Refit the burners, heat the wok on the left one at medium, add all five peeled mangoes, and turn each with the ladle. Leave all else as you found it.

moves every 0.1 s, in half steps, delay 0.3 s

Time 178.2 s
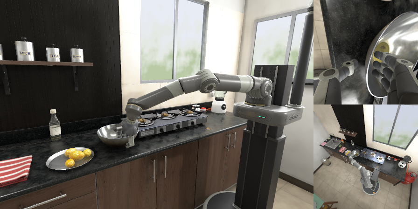C512 R450610494473588539451453573039t500468676i530530678m500530678r470531678e561514470

Rt500505500i500495500m500495500r500495500
Rt500505500i500495500m500495500r500495500
Rt500504500i500495500m500495500r500495500
Rt500504500i500495500m500495500r500495500
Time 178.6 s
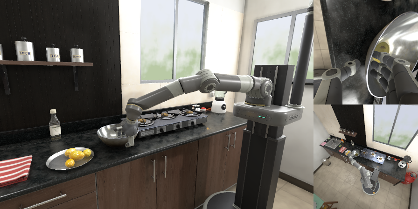C512 R450610494473588539451453573029t500472676i530525678m500525678r470526678e561514470

Rt500504500i500495500m500495500r500495500
Rt500504500i500495500m500495500r500495500
Rt500504500i500495500m500495500r500495500
Rt500504500i500495500m500495500r500495500
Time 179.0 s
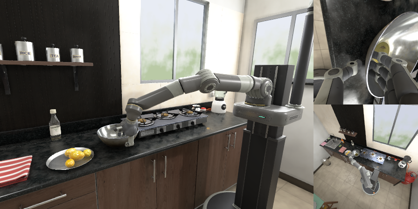C512 R450610494473588539451453573017t500478676i530519678m500519678r470519678e561514470

Rt500504500i500500499m500495500r500500499
Rt500504501i500501500m500494500r500501500
Rt500504501
R500500498t500505500m500499499
